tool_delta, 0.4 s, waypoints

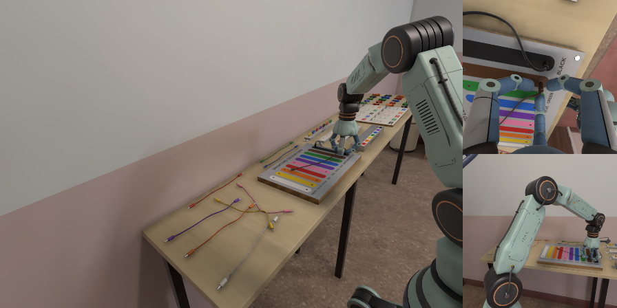R 421 454 886, -2 100 0, 45 1 -89, 22, tips 0 -19 133, 17 10 133, -16 9 133. Base. Camera 495, -4 42 91, 100 9 0

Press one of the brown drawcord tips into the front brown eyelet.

R500500500498502498497t500503500i497498500m503498500 B500500500
